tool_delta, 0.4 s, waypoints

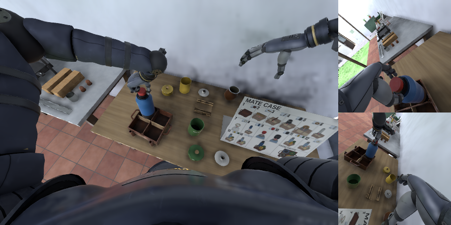R 353 303 369, 0 100 0, -82 0 58, 96, tips 15 -20 119, 22 113 120, 4 114 121, -12 115 117, -28 109 99. L -137 435 377, 0 100 1, 95 0 -33, 51, tips 15 -13 124, 24 -80 125, 6 -80 125, -10 -40 66, -22 -39 60. Base. Head -5 60. Camera 705, 0 87 50, 100 0 0

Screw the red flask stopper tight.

R501500500t500500500i500500500m500500500r500500500l499503497 L499499501501499496485t500493500i500508500m500508500l500500500 B500500500
